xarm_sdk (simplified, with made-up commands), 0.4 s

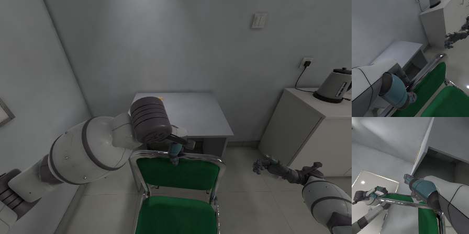R 628 -423 735, -59 78 22, 78 62 -11, 0, tips 83 117 98, 33 100 129, 7 105 137. L 592 0 915, -8 3 -100, -92 39 8, 9, tips 25 -45 152, 24 -76 155, 7 -73 154. Base. Head 0 35. Camera 244 0 1346, 81 0 -58, 0 -100 0
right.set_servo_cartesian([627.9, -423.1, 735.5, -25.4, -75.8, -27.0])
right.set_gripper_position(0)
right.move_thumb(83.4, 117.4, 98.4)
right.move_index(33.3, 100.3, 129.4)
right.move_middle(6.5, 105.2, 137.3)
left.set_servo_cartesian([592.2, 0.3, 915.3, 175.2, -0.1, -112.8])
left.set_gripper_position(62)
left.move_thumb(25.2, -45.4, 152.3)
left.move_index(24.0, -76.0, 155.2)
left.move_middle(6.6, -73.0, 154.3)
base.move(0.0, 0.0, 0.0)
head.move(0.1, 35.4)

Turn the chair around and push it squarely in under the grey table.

right.set_servo_cartesian([626.1, -423.0, 736.9, -25.2, -75.9, -27.2])
right.move_thumb(83.5, 117.4, 98.3)
right.move_index(33.3, 100.4, 129.3)
right.move_middle(6.9, 105.7, 137.7)
left.set_servo_cartesian([605.2, 2.6, 931.4, 176.3, 0.0, -123.3])
left.set_gripper_position(0)
left.move_thumb(26.4, -79.8, 136.2)
left.move_index(29.3, -46.4, 143.1)
left.move_middle(7.0, -61.0, 147.9)
